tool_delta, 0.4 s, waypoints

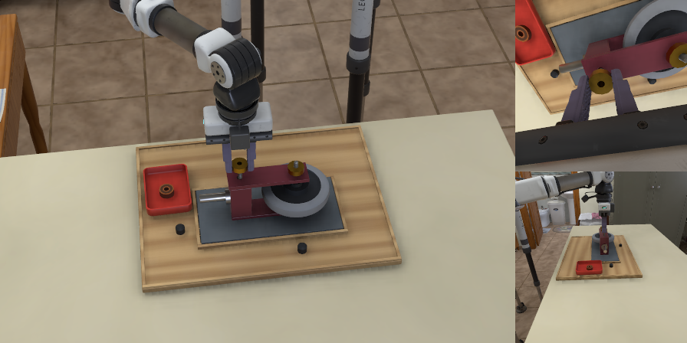R -44 1077 1040, 0 100 -1, 99 0 10, 27. Base. Camera 1227, -1 73 69, 100 1 0

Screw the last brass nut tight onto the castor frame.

R500500518500500500473 B500500500
